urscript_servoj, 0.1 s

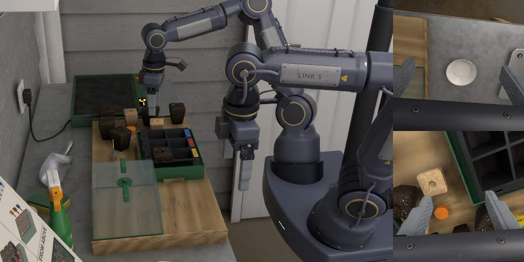R joints 32 22 30 86 -32 75 21, 472 -347 165, 1 0 -100, 29 96 0, 68. L joints -26 3 -10 93 -19 90 18, 375 215 289, 0 0 -100, 0 100 0, 110. Torso joints 523. Camera 640 1012 822, -19 -86 -48, -98 20 4
servoj([0.5580, 0.3838, 0.5303, 1.4987, -0.5559, 1.3177, 0.3747]) # right
rq_move(97) # right
servoj([-0.4560, 0.0539, -0.1671, 1.6249, -0.3260, 1.5679, 0.3070]) # left
rq_move(0) # left
set_torso([0.523])

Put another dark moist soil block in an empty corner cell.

servoj([0.6173, 0.3928, 0.4855, 1.4242, -0.5463, 1.3316, 0.3230]) # right
